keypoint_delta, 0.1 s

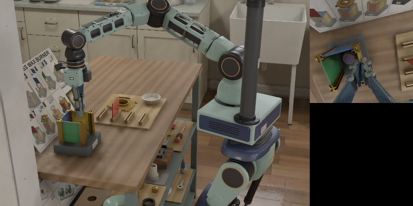R -289 758 1572, 0 100 -1, 24 0 97, 3. Base. Camera 882, -1 42 91, 100 1 0

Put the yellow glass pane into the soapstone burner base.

R500501500501500506499499497 B500500500
